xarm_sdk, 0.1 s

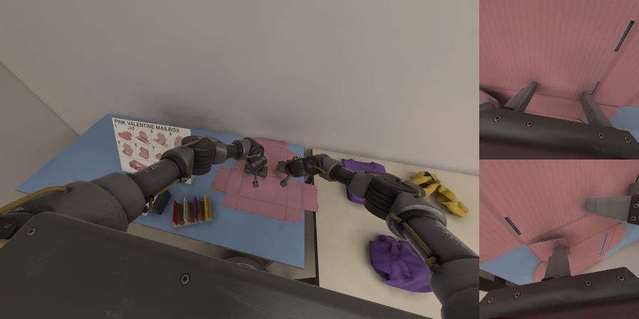R 653 -89 39, 44 26 -86, 1 95 30, 0. L 606 40 17, 28 -2 -96, 7 100 0, 85. Base. Camera 119 18 775, 60 14 -79, 23 -97 0
right.set_servo_cartesian([653.1, -89.1, 38.9, 160.7, 24.8, 171.0])
right.set_gripper_position(0)
left.set_servo_cartesian([606.4, 40.1, 16.9, 180.0, 16.2, 175.9])
left.set_gripper_position(660)
base.move(0.0, 0.0, 0.0)

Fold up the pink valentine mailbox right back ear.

right.set_servo_cartesian([637.0, -102.6, 71.3, 164.3, 23.9, 173.1])
left.set_servo_cartesian([607.5, 40.4, 4.8, 180.0, 16.1, 175.8])
left.set_gripper_position(665)
